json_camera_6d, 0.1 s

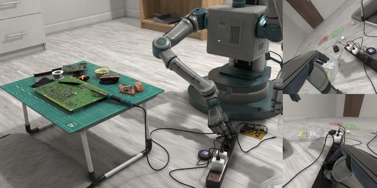R 383 174 1414, 59 80 8, -44 40 -81, 5, tips 14 31 122, 16 66 123, 7 34 80, -8 30 72, -18 31 64. L 503 38 1212, 5 91 42, 51 -38 77, 93, tips 15 10 122, 21 -103 119, 4 -105 123, -13 -106 119, -28 -102 98. Camera 821, -5 -91 -42
{"right": {"position": [0.383, 0.174, 1.414], "rotation": [0.682, -0.437, -0.587, -0.435, 0.403, -0.805], "gripper": 0.005, "thumb": [0.014, 0.031, 0.122], "index": [0.016, 0.066, 0.123], "middle": [0.007, 0.034, 0.080], "ring": [-0.008, 0.030, 0.072], "little": [-0.018, 0.031, 0.064]}, "left": {"position": [0.503, 0.038, 1.212], "rotation": [-0.861, -0.177, 0.477, 0.507, -0.382, 0.773], "gripper": 0.093, "thumb": [0.015, 0.010, 0.122], "index": [0.021, -0.103, 0.119], "middle": [0.004, -0.105, 0.123], "ring": [-0.013, -0.106, 0.119], "little": [-0.028, -0.102, 0.098]}}

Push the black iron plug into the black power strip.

{"right": {"position": [0.384, 0.177, 1.415], "rotation": [0.569, -0.568, -0.595, -0.442, 0.399, -0.803], "gripper": 0.000, "thumb": [0.016, 0.037, 0.120], "index": [0.016, 0.062, 0.122], "middle": [0.007, 0.034, 0.081], "ring": [-0.008, 0.030, 0.071], "little": [-0.017, 0.031, 0.066]}, "left": {"position": [0.503, 0.038, 1.212], "rotation": [-0.861, -0.177, 0.477, 0.507, -0.382, 0.773], "gripper": 0.093, "thumb": [0.015, 0.010, 0.122], "index": [0.021, -0.103, 0.119], "middle": [0.004, -0.105, 0.123], "ring": [-0.013, -0.106, 0.119], "little": [-0.028, -0.102, 0.098]}}
